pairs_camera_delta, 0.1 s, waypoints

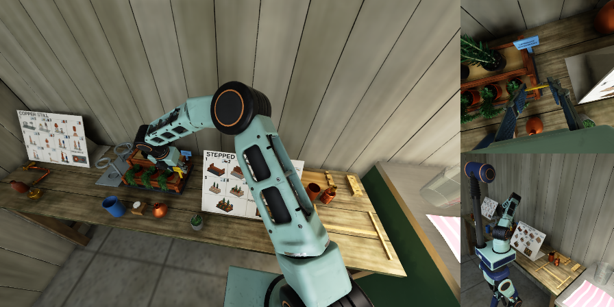R -244 72 775, 6 43 90, 99 10 -11, 53. Base. Camera 759, 0 -71 -71

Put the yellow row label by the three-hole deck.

position x=+1 y=+7 z=+5 grip=-10 | base forward=+0 left=+0 turn_left=+0.0
